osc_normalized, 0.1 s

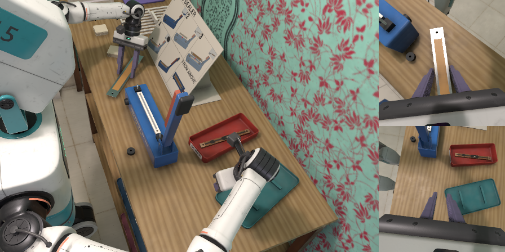R 539 -177 164, 0 38 -93, 100 0 0, 29. L 431 502 16, -24 -29 -93, -77 63 0, 48. Base. Camera 183 -594 1028, 30 57 -76, 93 -36 10

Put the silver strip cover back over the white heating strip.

[0.000, 0.000, 0.000, 0.000, 0.000, 0.000, 0.55, 0.002, -0.001, 0.001, 0.000, 0.000, 0.000, 0.98, 0.000, 0.000, 0.000]
